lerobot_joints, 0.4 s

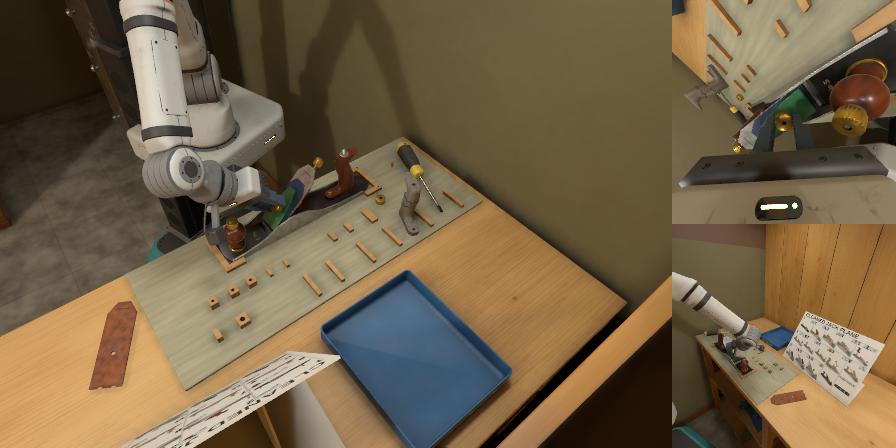R joints 43 23 112 41 73 167, 458 -183 896, 21 65 -73, -72 -40 -57, 25. Torso joints 367. Camera 893 -594 1510, -38 54 -75, 81 58 1
{"j1.pos": 43.1, "j2.pos": 22.9, "j3.pos": 111.6, "j4.pos": 40.6, "j5.pos": 72.5, "j6.pos": 166.7, "grip.pos": 22, "t1.pos": 366.6}

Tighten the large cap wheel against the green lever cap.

{"j1.pos": 43.2, "j2.pos": 22.8, "j3.pos": 111.7, "j4.pos": 40.6, "j5.pos": 72.5, "j6.pos": 165.6, "grip.pos": 32, "t1.pos": 366.6}
